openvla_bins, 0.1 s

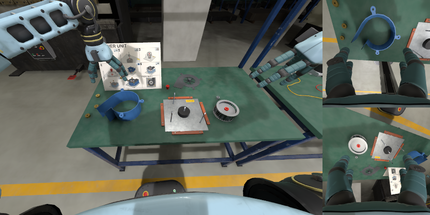R 353 -94 347, -27 46 84, -92 13 -37, 112, tips 19 -66 131, 19 66 131, -19 66 131, -19 -66 131. L -222 -133 464, 0 63 78, 99 -8 6, 112, tips 19 66 131, 19 -66 131, -19 -66 131, -19 66 131. Base. Head -6 51. Camera 545, 0 -63 -78

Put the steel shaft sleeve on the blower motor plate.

126 130 138 133 110 114 255 128 128 128 128 128 128 128 128 128 128 128 128 128 128 128 128 128 128 255 128 128 128 128 128 128 128 128 128 128 128 128 128 128 128 128 128
